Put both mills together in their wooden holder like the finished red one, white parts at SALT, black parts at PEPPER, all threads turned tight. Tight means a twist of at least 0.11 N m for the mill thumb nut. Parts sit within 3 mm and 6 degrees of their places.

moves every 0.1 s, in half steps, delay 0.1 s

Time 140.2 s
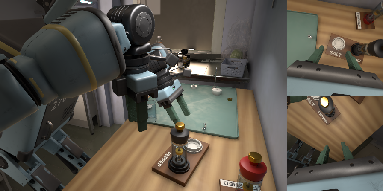C524 R492562346500600500549500413039e437530297 L530587393544586474449500414071e505554483

L560480604500486500500
L562484608500486500500
L562486608500484500500
L562486608500484500500
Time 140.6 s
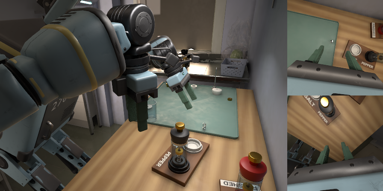C524 R492562346500600500549500413039e437530297 L543583415546586479459500409071e505552501

L562486608502484500500
L562486608502484500500
L562486608500484500500e480488560
L562486608500484500500
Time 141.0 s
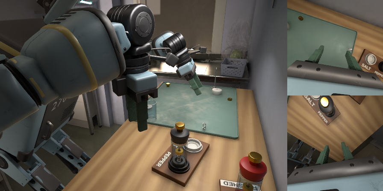C524 R492562346500600500549500413039e437530297 L556580438549586485470500405071e501551516

L564484608500484500500
L562486608500484500500
L562484608500484500500
L562484608500484500500
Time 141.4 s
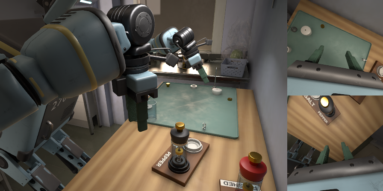C524 R492562346500600500549500413039e437530297 L569577462550586490481499402071e497549527

L562484608500484500500
L562486608502484500500
L560488608502484500500
L560492604500486498500
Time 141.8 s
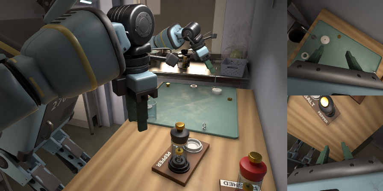C524 R492562346500600500549500413039e437530297 L582573486550587496493499400071e495548531

L557494600500486498500
L550498587502486500500
L539504566502490500500
L524512540500494498500
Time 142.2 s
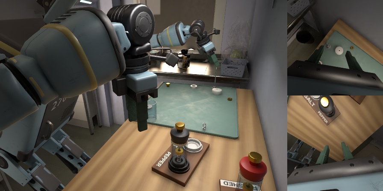C524 R492562346500600500549500413039e437530297 L594572507550587501504499400071e496546529

L512514521500496498500
L505510508
hold
L500502498
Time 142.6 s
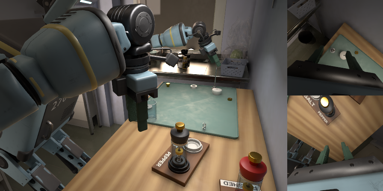C524 R492562346500600500549500413039e437530297 L597574513550586503507499400071e496546528

hold
L500504500500500500460
L500514500500500500460
L500530500500500500460
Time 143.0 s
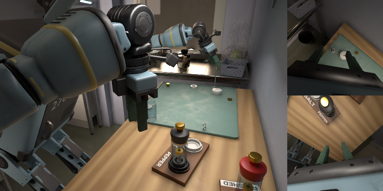C524 R492562346500600500549500413039e437530297 L597575513550586503507500400070e496546528

L500548500500500500473
L500558498
L500550498
L500532500
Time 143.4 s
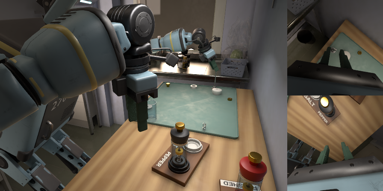C524 R492562346500600500549500413039e437530297 L597584513550586503507500400029e496550529

L500514500
hold
hold
hold
